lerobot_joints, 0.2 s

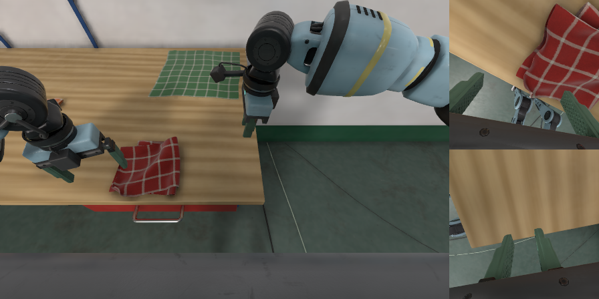R joints 120 23 -90 95 93 -86 -19, 513 -57 921, 0 9 -100, 100 1 0, 30. L joints 89 65 -59 126 -97 100 76, 407 302 890, -1 -1 -100, 31 -95 1, 110. Torso joints 384. Base. Head 0 55. Camera 195 0 1276, 57 0 -82, 0 -100 0
{"right_j1.pos": 120.3, "right_j2.pos": 23.4, "right_j3.pos": -90.1, "right_j4.pos": 94.6, "right_j5.pos": 93.2, "right_j6.pos": -85.7, "right_j7.pos": -19.5, "right_grip.pos": 27, "left_j1.pos": 89.3, "left_j2.pos": 64.9, "left_j3.pos": -59.2, "left_j4.pos": 126.1, "left_j5.pos": -96.9, "left_j6.pos": 99.9, "left_j7.pos": 75.5, "left_grip.pos": 100, "t1.pos": 384.4, "forward.pos": 0.0, "left.pos": 0.0, "turn_left.pos": 0.0, "pan.pos": 0.0, "tilt.pos": 55.0}

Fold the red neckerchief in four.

{"right_j1.pos": 120.3, "right_j2.pos": 23.4, "right_j3.pos": -90.1, "right_j4.pos": 94.6, "right_j5.pos": 93.2, "right_j6.pos": -85.6, "right_j7.pos": -19.5, "right_grip.pos": 27, "left_j1.pos": 91.5, "left_j2.pos": 61.5, "left_j3.pos": -59.1, "left_j4.pos": 122.3, "left_j5.pos": -96.7, "left_j6.pos": 102.1, "left_j7.pos": 66.3, "left_grip.pos": 100, "t1.pos": 384.4, "forward.pos": 0.0, "left.pos": 0.0, "turn_left.pos": 0.0, "pan.pos": 0.0, "tilt.pos": 55.0}
